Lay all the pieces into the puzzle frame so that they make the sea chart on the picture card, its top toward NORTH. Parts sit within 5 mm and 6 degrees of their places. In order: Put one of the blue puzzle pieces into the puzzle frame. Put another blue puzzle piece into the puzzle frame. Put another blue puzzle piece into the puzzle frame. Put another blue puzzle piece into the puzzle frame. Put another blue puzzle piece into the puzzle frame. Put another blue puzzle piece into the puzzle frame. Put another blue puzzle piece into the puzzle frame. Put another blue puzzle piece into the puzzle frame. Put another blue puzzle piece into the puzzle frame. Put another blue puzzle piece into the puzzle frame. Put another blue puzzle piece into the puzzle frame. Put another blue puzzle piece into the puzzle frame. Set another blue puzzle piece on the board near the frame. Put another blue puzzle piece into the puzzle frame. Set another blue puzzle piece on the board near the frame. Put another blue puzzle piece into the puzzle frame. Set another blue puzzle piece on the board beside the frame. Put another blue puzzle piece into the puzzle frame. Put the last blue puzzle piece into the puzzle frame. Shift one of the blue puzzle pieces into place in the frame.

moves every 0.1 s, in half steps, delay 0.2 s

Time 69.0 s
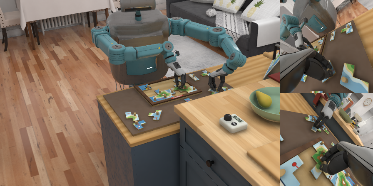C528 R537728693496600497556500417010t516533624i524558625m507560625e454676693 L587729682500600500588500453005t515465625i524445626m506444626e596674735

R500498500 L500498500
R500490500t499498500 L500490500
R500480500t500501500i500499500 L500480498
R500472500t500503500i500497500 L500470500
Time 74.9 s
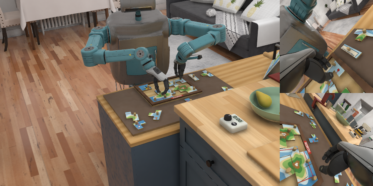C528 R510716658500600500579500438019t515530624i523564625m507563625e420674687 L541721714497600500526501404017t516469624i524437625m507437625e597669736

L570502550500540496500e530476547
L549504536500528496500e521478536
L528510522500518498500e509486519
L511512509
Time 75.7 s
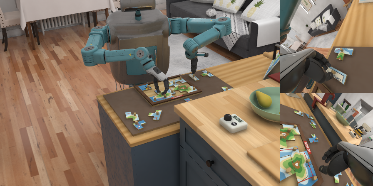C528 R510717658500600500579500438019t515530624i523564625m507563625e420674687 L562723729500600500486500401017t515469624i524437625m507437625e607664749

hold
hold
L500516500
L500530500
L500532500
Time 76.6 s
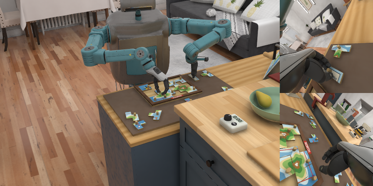C528 R510717658500600500579500438019t515530624i523564625m507563625e420674687 L562729729500600500486500401017t515469624i524438625m507437625e606667749

Lt500497500i500504500m500505500
Lt500497500i500504500m500505500
Lt500501500i500505500m500501499
Li500505500m500500499
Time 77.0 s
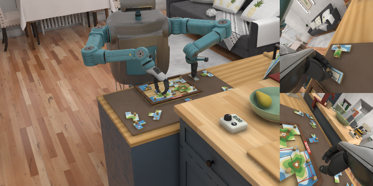C528 R510717658500600500579500438019t515530624i523564625m507563625e420674687 L562730729500600500486500401007t515465624i524443625m507444626e606668749

Lt500499500i499500500m500502499
Lt500494499i499499499m499503499
R502500500
R516502499 L500492500i500501500
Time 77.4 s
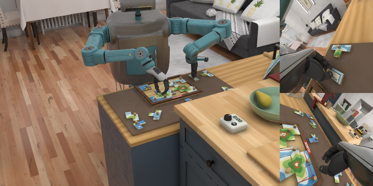C528 R510717658500600500579500438019t515530624i523564625m507563625e420674687 L562730729500600500486500401006t515467624i524446626m507444625e606668749

R534504499 L500482500t500497499i500502500
R566508497 L500468498m500503499
R593510493 L500460500
R607512494 L494460500500490500500
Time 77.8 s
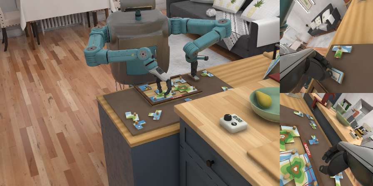C528 R514717658500600500579500438019t515530624i523564625m507563625e423674687 L562728729500600500486500401005t515464624i524445626m506445625e607667749

R609512495e612498525 L486464497500478500500e498480500
R601512494e610498533 L472478494502458500500e498484500
R587510495e599500540 L462490493502440500500e502494504
R560512497 L456496493500430500500e505498510
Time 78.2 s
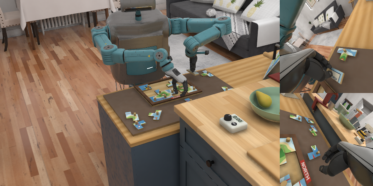C528 R537720656499600501579501438019t515530624i523564625m507563625e445675690 L560719728500600499497499400005t515465624i524445626m506445625e607663750

R536514499 L454500492500428500500
R516516497 L455502490500430500500
R506512498 L455502490500430502500
R502506500 L454500492500430502500
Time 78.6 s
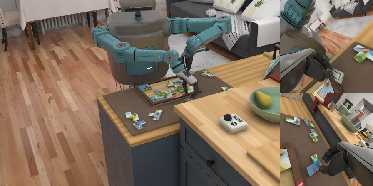C528 R548722655499600500579501438019t515530624i523564625m507563625e461675697 L551719727501600500545500411005t515465624i524445626m506445625e607662751

L456500493500428502500e514500529
L456500493500430500500e514496529
L456500493498430500500e512494529
R498500500 L458500493498436502500e510492527
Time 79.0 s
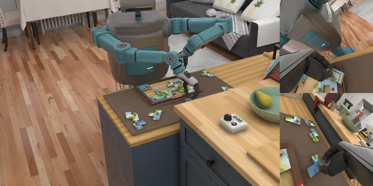C528 R549724655500600500579500438019t515530624i523564625m507563625e462676697 L543719725501600501579500439005t515465624i524445626m506445625e610663755

L464502493498444502500
L476512494500460502500
L484524497500476502500
L494528500
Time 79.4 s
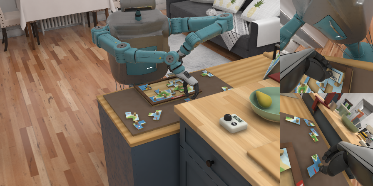C528 R548724655500600500579500438019t515530624i523564625m507563625e462676697 L533719723501600500599499484005t515465624i524445626m506445625e611662760

L498524502
L500514500
L500506500500500500500
L500502500
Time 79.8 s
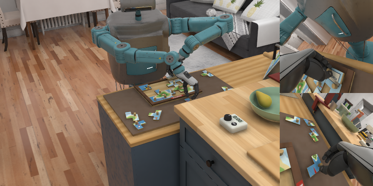C528 R548724655500600500579500438019t515530624i523564625m507563625e462676697 L532724723500600500600500491005t515465624i524445626m506445625e612664760

hold
hold
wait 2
L498502498504502502500
L496504498506506506500
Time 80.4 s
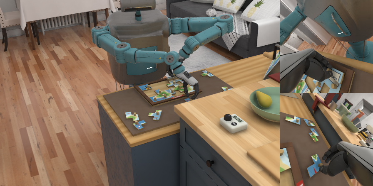C528 R548724655500600500579500438019t515530624i523564625m507563625e462676697 L532725723500600500600500491005t515465624i524445626m506445625e612664760

L496506498
L498508500502502502500
L500506500
hold
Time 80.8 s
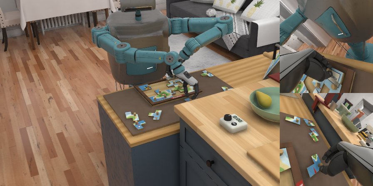C528 R548724655500600500579500438019t515530624i523564625m507563625e462676697 L531726723497600503599503488005t515465624i524445626m506445625e611665759

hold
L500502502
hold
R500502500 L500504500
R502514498 L502506498
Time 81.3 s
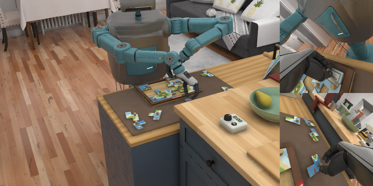C528 R548724655500600500579500438019t515530624i523564625m507563625e462676697 L531726723497600503599503488005t515465624i524445626m506445625e611666759

R502528498 L502508500
R500530500 L502506500
R500524500t500502500i500498500m500497500 L502506502t499497499m500502499
Rt500504500i500496500m500495500 Lt500499500i500501500m500501500
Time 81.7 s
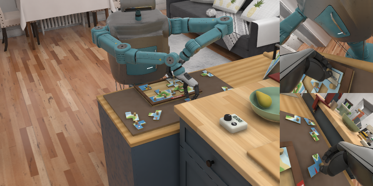C528 R549726655500600500579500438019t515530624i523564625m507563625e463678698 L532727723497600503599503488005t515465624i524445626m506445625e611666759

R500504500t500504500m500495500 L500502500t500501500i500499500m500499500
Rt500504500i500496500m500494500 Lt500502500i500498500m500498500
Rt500504500i500496500m500494500 Lt500502500i500497500m500498500
Rt500504500i500496500m500494500 Lt500503500i500497500m500497500
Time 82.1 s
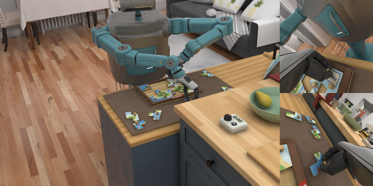C528 R549730655500600500579500438013t515532624i523561625m507560626e463679698 L532728723497600503599503488005t515465624i524445626m506445625e611666759

Rt500499500i500496500m500500499 Lt500506500i500493500m500493500
Ri500496500 Lt500507500
Ri500495500 Lt500507500
Rt500505499i500500499m499496500
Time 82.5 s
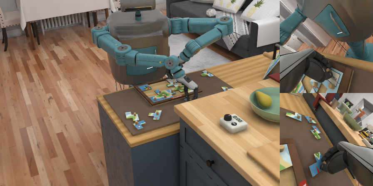C528 R549730655500600500579500438006t516535625i524557625m507555627e462679698 L532728723497600503599503488010t515467624i524442626m506442625e611666759

R500498500t500507498m499496499 L500498500t500504501
R500492500 L500490500
R500482500t500505499 L500482500t500500501
R500468500i499498500 L500472500t500496500
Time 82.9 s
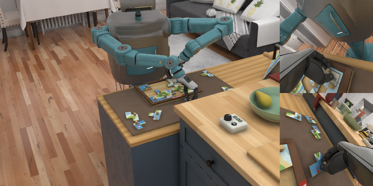C528 R549730655500600500579500438005t516535624i524555625m506555626e462679698 L532728723497600503599503488022t515474624i524437626m506437625e611666759

R498460500500502500500t500503500 L502468498t500495500
R485460507500512500500 L515476491500494500500
R467464517500524500500 L532488478500488500500e506492521
R441476533500546500500 L557496460500478500500
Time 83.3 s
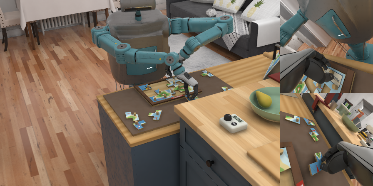C528 R549725655500600500579500438005t516536624i524556625m506555625e462677698 L532724723497600503599503488021t515473625i524437626m506437625e612665759

R418490548500564500500 L579498444500470498500
R403498555500574500500 L591500435500464498500
R397500556502578500500 L596500429498462498500
R395500558502582502500 L600500430498462498500
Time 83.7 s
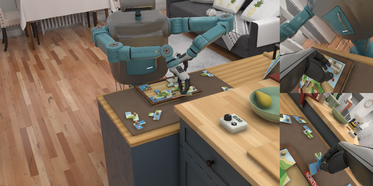C528 R537718662500600500556499417005t516535625i523555625m506555625e450673692 L543721715497600503600503503019t515470625i524437626m506437625e614665766

R395500560502582502500t499504498e482492495 L600500430498462496500
R397500560502582502500e486466497 L600500430498462496500e498494498
R397502558502582502500e488444499 L600500428498462496500
R401500554502576504500e492434503 L600500428498462498500
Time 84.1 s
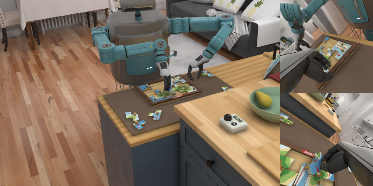C528 R518718672501600500510499400005t516535625i523555625m506555625e442672689 L561721702497600502596503527018t515470625i524437626m506437625e615667769

R412502549504568504500e492440505 L600502428500462498500
R435510537504552504500e499454508 L598500427500462496500
R460522523502532502500e504472506 L598500427498462496500
R483528511502516502500e508486505 L592500433498464496500
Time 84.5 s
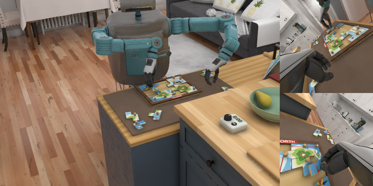C528 R496718685501600499451500413005t515535624i523555625m506555625e439660689 L584721686498600501584502555018t515470625i524437626m506437625e614666766

R494528506e508496503 L583500440498468496500
R500516502e508496503 L560504455498476496500
R500506500 L534512471500484498500
L515514485
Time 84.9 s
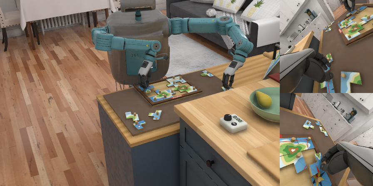C528 R490723688500600500438500422005t515535624i523555625m506555625e439656690 L601721673499600501569500573018t515470625i524437626m506437625e611666757

L504512494
L500508500
hold
hold
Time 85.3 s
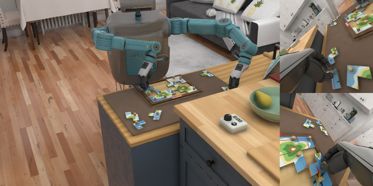C528 R490724688500600500438500422005t515535624i523555625m506555625e440656690 L608724668500600501561500579018t515470625i524437626m506437625e609667753

hold
hold
R502500500494490500500
R502502500490482499500
R500504502490482499500
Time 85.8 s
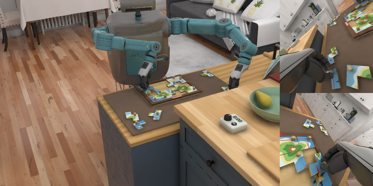C528 R490724688500600500438500422005t515535624i523555625m506555625e440656690 L608724668500600500562500579018t515470625i524437626m506437625e609668753

R500506502494490498500
R500506500498496498500
R500506500500498500500
R500506498
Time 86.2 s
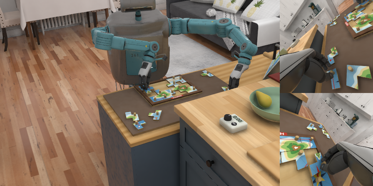C528 R490725688501600494447495415005t515535624i523555625m506555625e439655690 L608724668500600500562500579018t515470625i524437626m506437625e609668753

hold
R500502500
R500502504
R500502502
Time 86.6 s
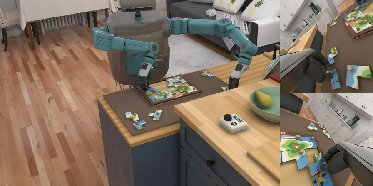C528 R491726688501600494448495415005t515535624i523555625m506555625e439656690 L608724668500600500562500579018t515470625i524437626m506437625e609668753

R500504500 L500502500
R498506498 L502514500
R498506500 L504526500
R498506500 L502530500
